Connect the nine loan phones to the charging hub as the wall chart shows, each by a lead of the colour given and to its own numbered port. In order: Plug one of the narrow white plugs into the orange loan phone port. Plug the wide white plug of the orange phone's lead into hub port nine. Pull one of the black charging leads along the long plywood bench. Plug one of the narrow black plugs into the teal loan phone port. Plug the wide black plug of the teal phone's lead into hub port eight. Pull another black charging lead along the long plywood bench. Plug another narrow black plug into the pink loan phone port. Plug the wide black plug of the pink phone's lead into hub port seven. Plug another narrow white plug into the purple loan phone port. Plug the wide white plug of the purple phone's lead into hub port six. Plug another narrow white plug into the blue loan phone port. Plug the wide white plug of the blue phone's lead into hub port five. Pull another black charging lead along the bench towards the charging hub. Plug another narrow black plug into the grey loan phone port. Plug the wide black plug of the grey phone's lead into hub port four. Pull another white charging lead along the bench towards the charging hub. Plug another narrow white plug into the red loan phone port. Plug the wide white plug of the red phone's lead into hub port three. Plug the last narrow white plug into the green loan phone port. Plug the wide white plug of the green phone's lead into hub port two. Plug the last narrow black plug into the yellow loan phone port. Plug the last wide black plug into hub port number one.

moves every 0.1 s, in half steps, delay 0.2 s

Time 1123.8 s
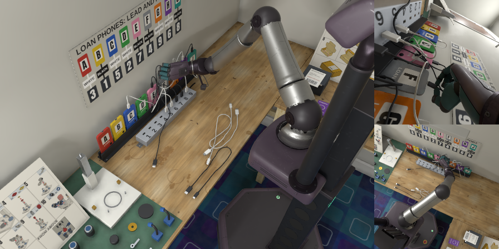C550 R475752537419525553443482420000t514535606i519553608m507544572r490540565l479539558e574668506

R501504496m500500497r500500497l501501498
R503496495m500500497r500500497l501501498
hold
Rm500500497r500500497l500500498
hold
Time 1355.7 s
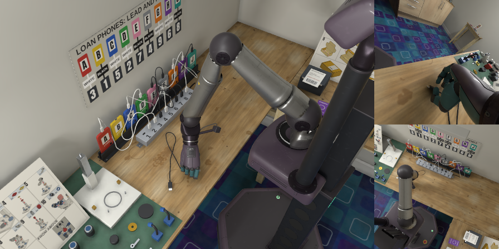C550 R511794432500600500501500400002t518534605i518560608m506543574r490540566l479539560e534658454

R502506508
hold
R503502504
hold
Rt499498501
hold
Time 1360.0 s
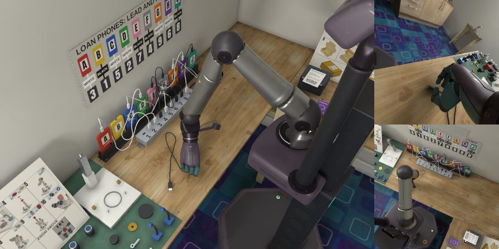C550 R512792433500600500503500400001t517535606i518559608m506543574r490540566l479539559e535657453

R503506506
R502504510e498506513
R502504510
R500504510t501500500
R500506508
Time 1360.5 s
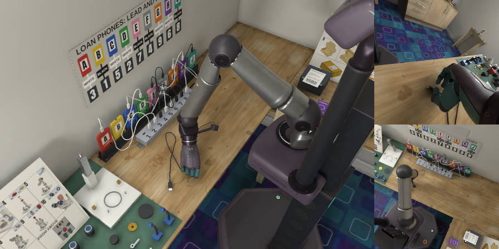C550 R511794432500600500509500400001t517535606i518559608m506543574r490540566l479539559e533659453

R502506508
R502506508
R503506506
R503506506
R503506504
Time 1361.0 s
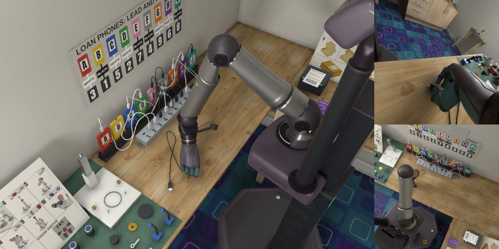C550 R511795434500600500509500400001t518535606i518559608m506543574r490540566l479539559e532660454

R501506504t500499501
R501506506
R501506506
Rt500497503
hold
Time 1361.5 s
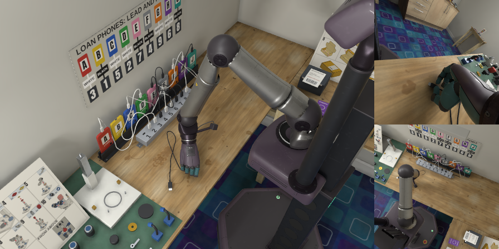C550 R511796435500600500509500400000t518537604i518559608m506543574r490540566l479539559e532661455

Rt499495504
hold
Rt499494505
Rt499493505
Rt499493506
Rt499492506
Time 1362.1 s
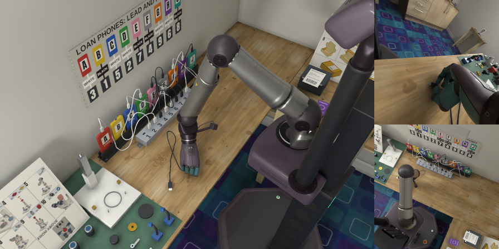C550 R511796435500600500509500400000t518538604i518559608m506543574r490540566l479539559e532661455

hold
Rt499491506
R501506506
R502506508
R504506509t500491505
R506508509
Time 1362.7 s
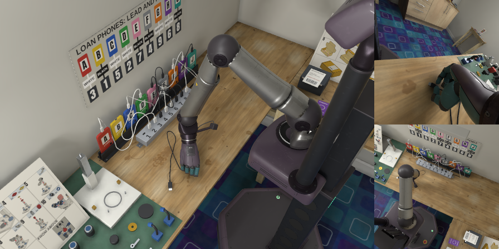C550 R511796435500600500509500400000t517537605i518559608m506543574r490540566l479539559e532661455

R504508509t500490505
R499504504t500502498i500497499r500500499
R497500505t501507496i501495498m500500497r500500497l500500498
Rt501508496l500500497
Rt501506497i501496498m500500497r500500497
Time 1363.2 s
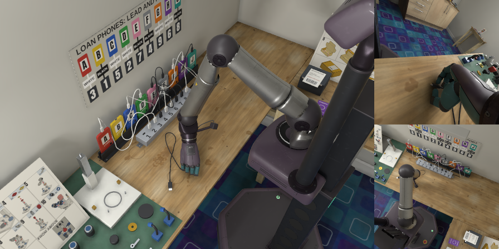C550 R511796436500600500509500400005t517531608i518559607m506543574r490540566l479539559e532662456

Rt500505498i500496498m500500497r500500497l500500497
Rt500503500m500500497r500500497
Rt500501500i500497499m500500497r500500497l501501498
Rt500500501i500498500m500500497r500500497l501501498
Rt500499501i500499500m500500497r500501498l500501498
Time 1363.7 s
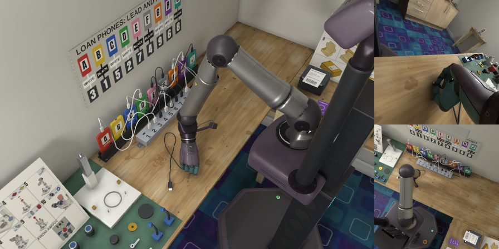C550 R511797437500600500509500400000t518538605i519556606m506544569r490540561l479539555e532662456

Rt500501500i500498499m500501499r500502499l500501500
Rt501505497i501494496
Rt501509495i502491494m500501500r499501499l500500499
Rm500500498r499501498l500500498
Rt501509497i502491496m500500498
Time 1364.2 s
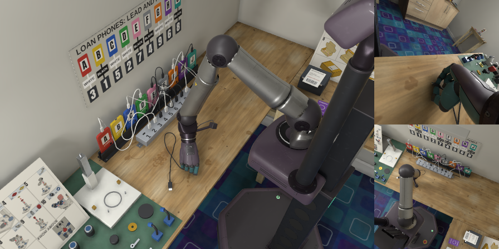C550 R511797437500600500509500400000t518537605i519555607m506544566r490542559l479541554e532662456

R502494502m500500498r500501498l500501499
R502492502i501491495l500501499
Rt501509496i499490494
R504496499
hold
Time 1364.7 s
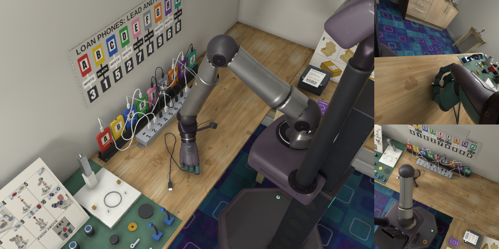C550 R511796437500600500509500400000t517538605i522554607m507545564r490543556l478542551e532661456

hold
R502498500t504509496m500501499
hold
hold
R502492500i497491493
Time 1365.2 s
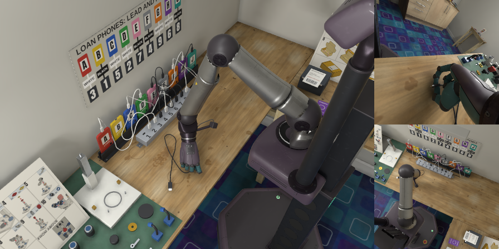C550 R511796437500600500509500400000t516538605i525553607m507545563r490543556l478542551e532661456

R502484500
R502484500500510500500
R502488500500526500500i502491494
R502494500500540500500
R504496499500548502500
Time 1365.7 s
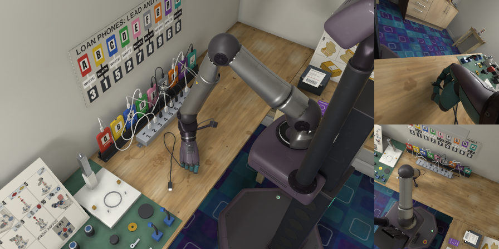C550 R511794437500600500508500400000t518538606i519554607m507546562r490543556l478542551e533660455

R504498497500550502500i500490493
R504498497500550500500
R504498499500550500500
R504498499500550500500e522494541
R504500499500550502500
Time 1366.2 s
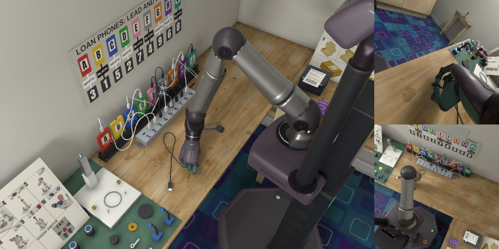C550 R511793436500600500477500403000t518538606i522554607m507546562r490543556l478542551e537657460

R504500497498550502500
R504498497498550502500
R504498497500550500500
R504498499500550500500
R506498497500550500500
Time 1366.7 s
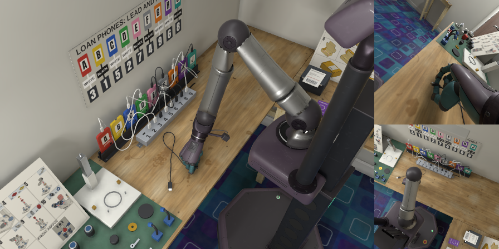C550 R511794436500600500445500417000t518538606i521554607m507546562r490543556l478542551e541656468

R506500499500550500500
R504500499500552500500
R502500502502552500500t503509496i500489493
R502498502502552500500
R504498499502550502500
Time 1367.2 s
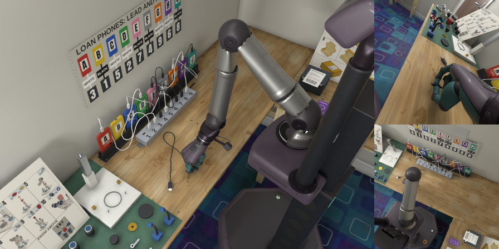C550 R511793435500600499419500441000t518538606i521554607m507546562r490543556l478542551e540655465

R504498499502550502500i502491494e481498430
R504498499502550502500
R504498499500550500500
R504498499500552500500
R506498499500552500500
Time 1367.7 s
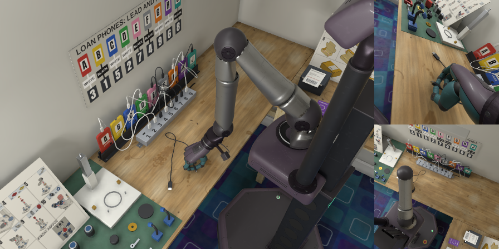C550 R512794435500600500404500473000t519538606i519554607m507546562r490543556l478542551e536654453

R506500497502550500500
R506500497502550500500
R504500497502550502500
R506498497500550502500
R506498497500550500500
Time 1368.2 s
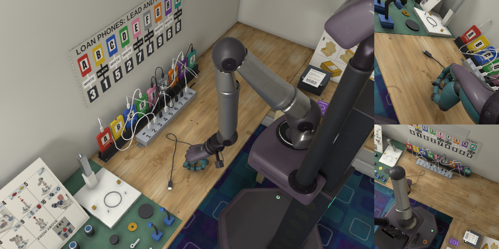C550 R512794435500600500400500509000t519538606i519554607m507546562r490543556l478542551e534654441

R506498497500550500500
R504498497500550500500
R503498495502550500500
R505498495502550500500
R505500495502550500500
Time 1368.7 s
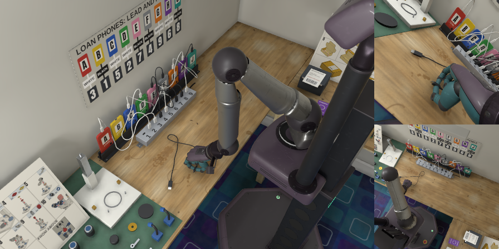C550 R513793434500600499410500543000t519538606i519554607m507546562r490543556l478542551e534654430

R506500497500540500500
hold
hold
Rt501509496i502490493
hold
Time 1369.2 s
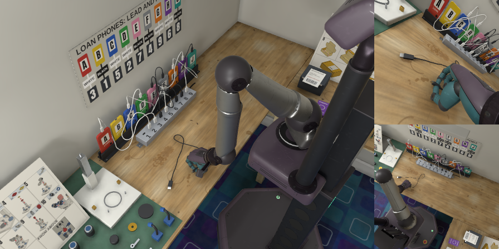C550 R513794433500600500427500568000t519538606i519554607m507546562r490543556l478542551e536654421

hold
hold
R502498502500484500500
R503498504500468500500
R503498504500456500500t501508497
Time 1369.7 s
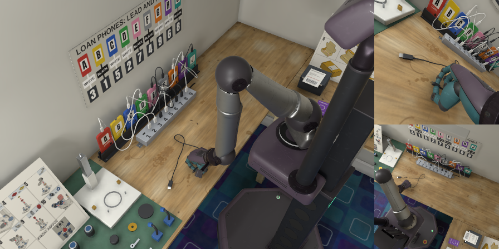C550 R513794433500600500427500569000t519538606i520554607m507546562r490543556l478542551e536654421

R505498503500452500500t501507498i500491494
R504500501500450500500
R504500501500450502500
R505500503498450500500
R505498503498450500500t503508496
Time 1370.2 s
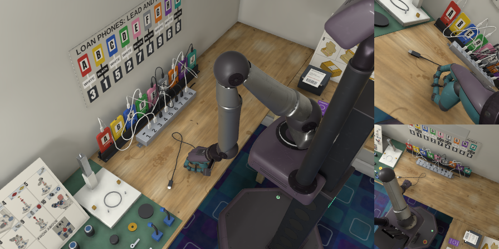C550 R513793434501600500411500546000t518537607i526552607m507546562r490543556l478542551e535654427

R505498503498448500500
R505498503500448502500
R504498501500448500500
R504498501498450500500
R504498501498450500500
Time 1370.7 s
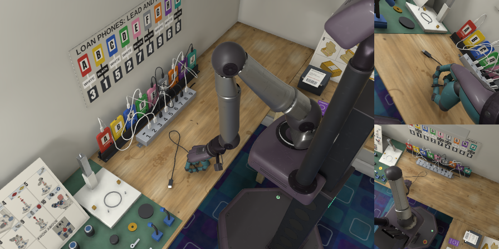C550 R514793434500600500401500512000t518537606i525552607m507546562r490543556l478542551e534655438

R507498503498450500500
R506498501500450500500
R506498501500450500500e514500550
R510502500500450500500
R516504499498450500500
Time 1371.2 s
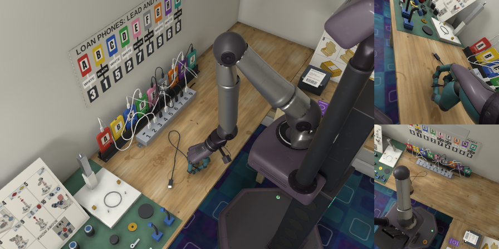C550 R514793435500600500403500477000t518537606i525552607m507546562r490543556l478542551e536654450

R520504498498450500500
R522504496498450500500t503508496i495493495
R522504496500450500500e510506539
R522506496500450500500e508508533
R522504496500450500500e508508529
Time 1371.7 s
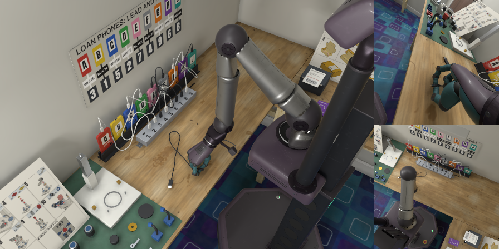C550 R517794434500600500417500444000t518537606i525552607m507546562r490543556l478542551e538655460

R522506498500454500500t503508496i497493495
R518506499500466500500
R512508500
Ri501494497
hold
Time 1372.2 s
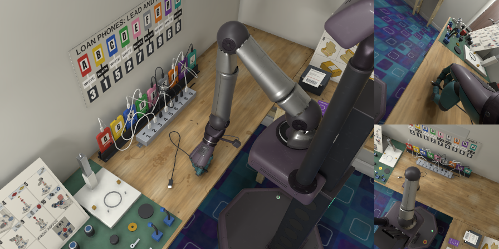C550 R521795434500600501439500421000t520537606i519554607m507545562r490543556l478542551e540656466

hold
hold
hold
Rt500504498i500497498
Rt500499500i500499500
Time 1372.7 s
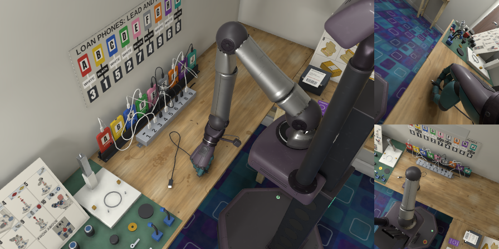C550 R521796433500600500442500419000t520537606i519554608m507545562r490543556l478542551e539657466

Rt500498500i500502500
Rt501495501i500504499
Rt499490499i498512499m500499503r500499502l500499501
Rt498490501i498512500m500498507r500499504l500500503
Rt498494501m500498507l500499503
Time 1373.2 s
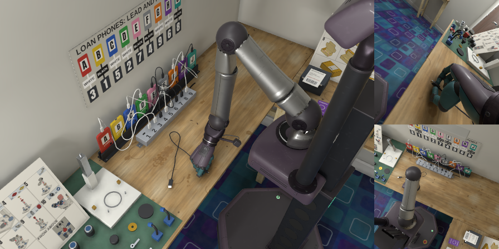C550 R521796433500600500442500419003t520534607i519558607m507545562r490543556l478542551e539657466

Rt499499500i500502500m500499507r500499506l501498506
Rt499501499m500500505
Rr500499505l500500503
Rm500500502r500500502l500500502
Rr500500502
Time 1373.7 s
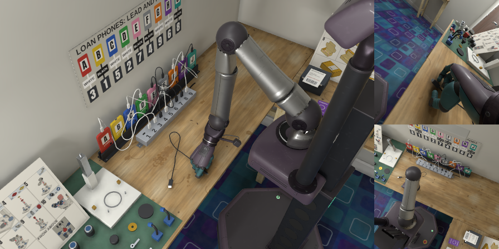C550 R521796433500600500442500419013t518526606i517567607m507543573r490541564l478539558e539657466

hold
hold
R500498498498516500500
R497498496498532500500
R495498495500544500500
R495498495500548500500
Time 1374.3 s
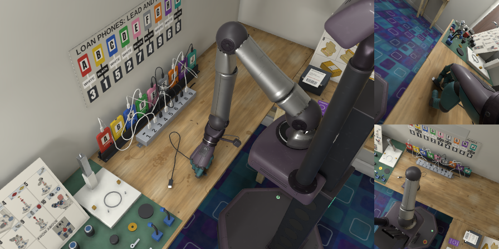C550 R521796433500600500441500420013t517527606i517567607m507543574r490541566l478539559e539657466

R495498495502548500500
R497498496500546502500
R498498498502534502500
hold
hold
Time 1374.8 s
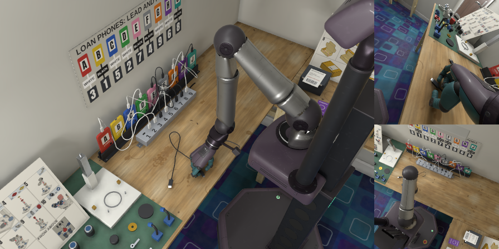C550 R520796432501600500418500442013t517527606i517567607m507543574r490541566l478539559e537657461

R502498502500502500500
hold
hold
hold
R500500498500512500500t500502500i500499500l501500500
